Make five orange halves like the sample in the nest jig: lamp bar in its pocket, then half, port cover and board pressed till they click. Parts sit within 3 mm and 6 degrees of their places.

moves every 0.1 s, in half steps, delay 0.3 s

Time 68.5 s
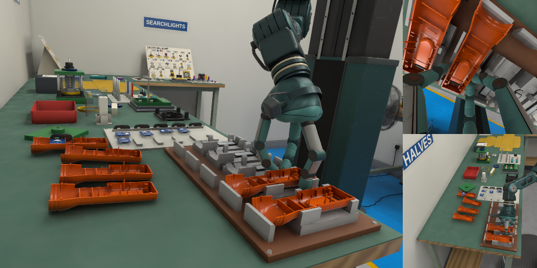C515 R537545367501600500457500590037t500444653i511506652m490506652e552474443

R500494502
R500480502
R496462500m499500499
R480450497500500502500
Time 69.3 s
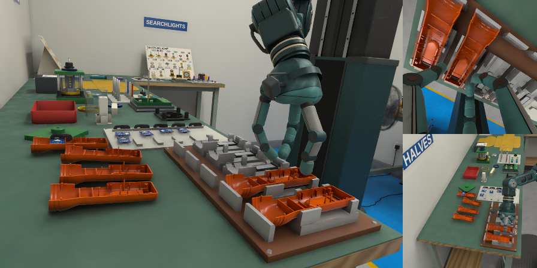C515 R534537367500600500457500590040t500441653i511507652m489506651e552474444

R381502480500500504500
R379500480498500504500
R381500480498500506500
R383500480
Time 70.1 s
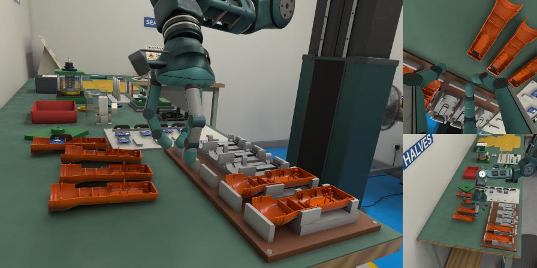C515 R486534358496600498457500590041t500441653i511507652m489506651e532471421

R462506493500500504500
R484504499
hold
hold
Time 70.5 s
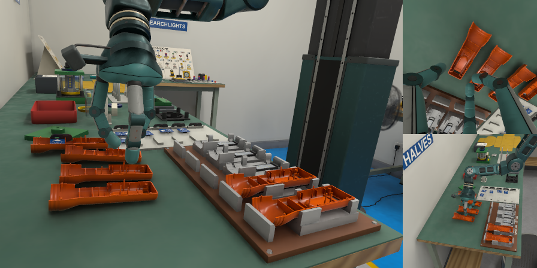C515 R469534355494600497457500590041t500441653i511507652m489506651e517464412

hold
R510530502500502500500
R520556505
R522564507500502498500
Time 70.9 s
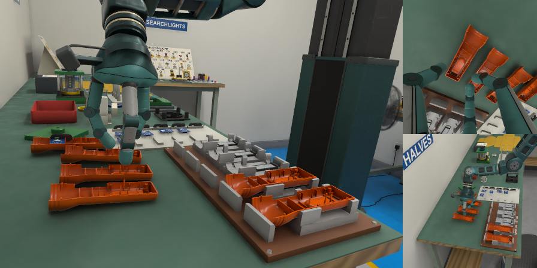C515 R467535355492600497457500590041t500441653i511507652m489506651e515463411

R514554504
R506540502
R500528500
R498516498
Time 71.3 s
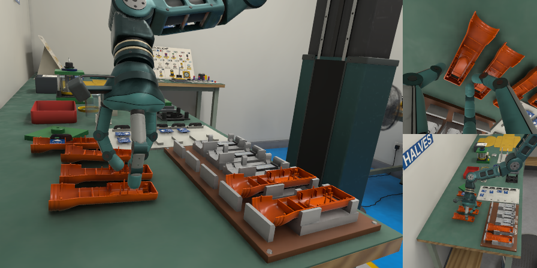C515 R471545356493600497458500591041t500441653i511507652m489506651e516463411

R502510498
hold
hold
hold
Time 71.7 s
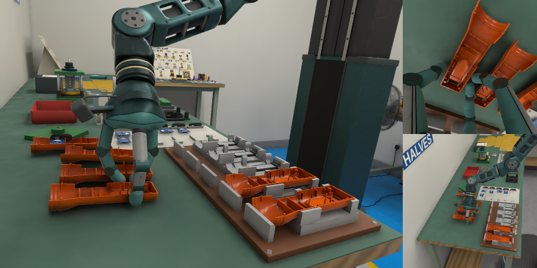C515 R471551356493600497458500591041t500441653i511507652m489506651e513461409

hold
Rt500513499i497498500m503499501
hold
Rm502499501
Rt500511500m503498501
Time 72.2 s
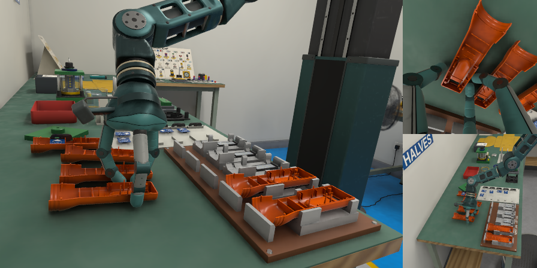C515 R471551356493600497458500591041t500441653i511507652m489506651e513461409

R500500500t500516500i496498500m504498500
Rt500518499i494497499m506497499
Rt500521497i493496498m507496497
Rt500523496i492495496m508495495
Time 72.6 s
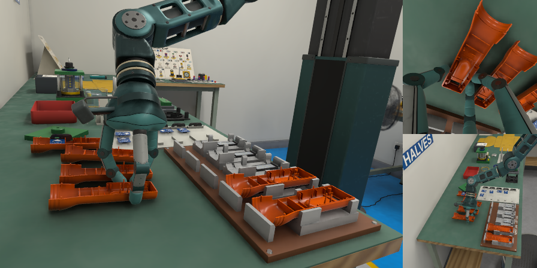C515 R471551356493600497458500591034t500448652i511506653m490506653e513461409

Ri492495495m507496496
hold
hold
R500484500
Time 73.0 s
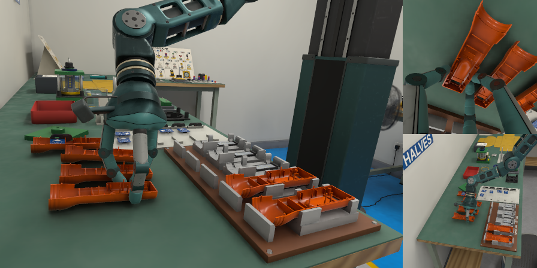C515 R471551356493600497458500591033t500450653i510506654m490506654e513461409

R500462500
R500436500
R508422504
R541434519
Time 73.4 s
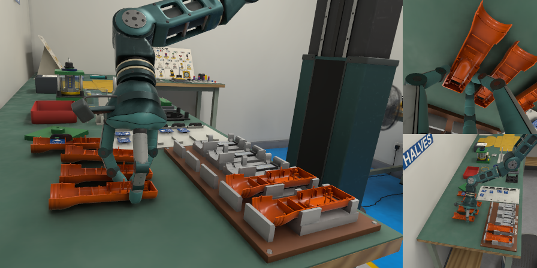C515 R471550356493600497458500591032t500450653i510506654m490506654e514462409

R577460538502500498500
R600482549502500496500
R608494553502500496500
R610500552502498496500
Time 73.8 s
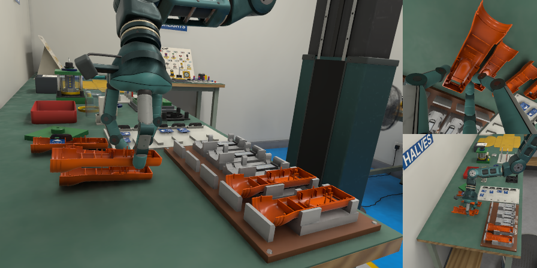C515 R474536357493600497458500591032t500450653i510506654m490506654e522467415

R610502552502498494500
R606500551502500494500
R606500551504500496500
R600500547502498496500
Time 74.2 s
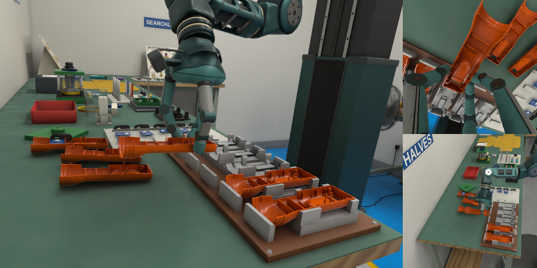C515 R497533368495600498458500591032t500450653i510506654m490506654e541473429

R587500543502498496500
R561500530
R537500519
R516500507500500498500
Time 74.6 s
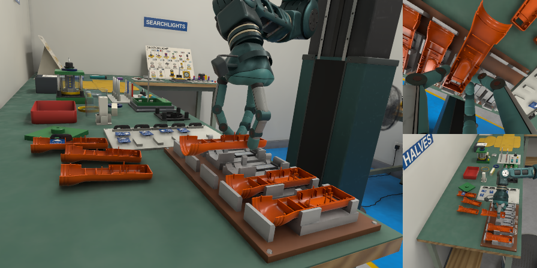C515 R519533379498600499457500590032t500450653i510506654m490506654e556473444

hold
R500500498500500498500
hold
R500502500
